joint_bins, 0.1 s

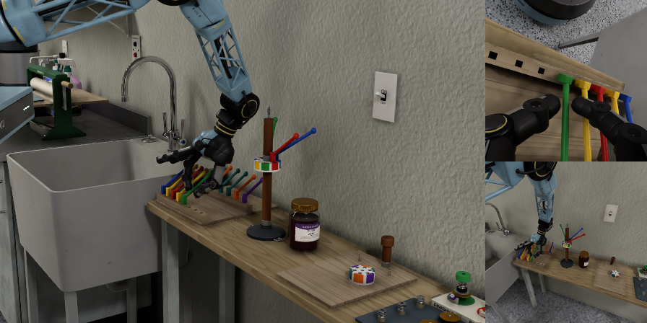R joints -2 66 35 92 -21 54 -99, 575 342 76, -45 8 -89, -68 61 40, 12, tips 0 -19 176, 30 125 157, 0 17 178, -30 125 157. Torso joints 604. Camera 579 -1423 612, 7 96 -25, 100 -7 1

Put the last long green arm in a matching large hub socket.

128 128 128 128 128 128 128 21 128 128 128 128 128 128 128 128 128 128 128 128 128
